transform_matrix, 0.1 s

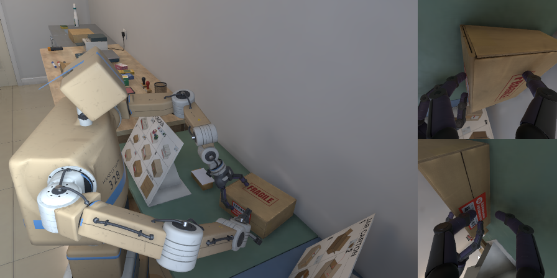R 528 -38 862, 22 78 -59, -60 -37 -71, 35, tips 0 -29 146, 0 22 146. L 534 65 888, 53 -6 -84, 60 73 32, 105, tips 0 74 142, 0 -48 147. Base. Camera 302 -856 1684, 10 86 -50, 100 -8 5
right matrix: 0.772 -0.595 0.222 0.528 -0.509 -0.372 0.776 -0.038 -0.379 -0.712 -0.590 0.862; gripper: 0.035; thumb: 0.000 -0.029 0.146; index: 0.000 0.022 0.146
left matrix: -0.598 0.597 0.534 0.534 0.676 0.734 -0.064 0.065 -0.430 0.323 -0.843 0.888; gripper: 0.105; thumb: 0.000 0.074 0.142; index: 0.000 -0.048 0.147
base: 0.000 0.000 0.000

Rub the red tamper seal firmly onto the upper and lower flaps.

right matrix: 0.754 -0.628 0.193 0.528 -0.520 -0.392 0.759 -0.038 -0.401 -0.672 -0.622 0.862; gripper: 0.050; thumb: 0.000 -0.043 0.147; index: 0.000 0.023 0.146
left matrix: -0.609 0.607 0.510 0.531 0.667 0.740 -0.085 0.063 -0.430 0.288 -0.856 0.881; gripper: 0.090; thumb: 0.000 0.052 0.146; index: 0.000 -0.044 0.147
